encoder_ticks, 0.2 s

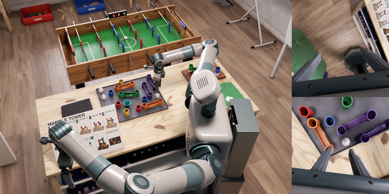R joints 97 112 -110 122 -100 80 26, 276 -615 120, 0 -1 -100, -24 -97 1, 54. L joints 131 36 -114 81 121 -97 40, 629 272 500, 0 0 -100, 0 -100 0, 128. Torso joints 736. Base. Camera 295 916 1610, 3 -70 -72, -100 -3 -2
3149,3317,796,3439,909,2956,2341,54,3536,2456,754,2969,3429,940,2507,128,736,0,0,2048

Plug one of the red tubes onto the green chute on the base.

3162,3195,754,3456,906,2929,2424,54,3536,2456,754,2970,3429,940,2507,128,737,0,0,2048
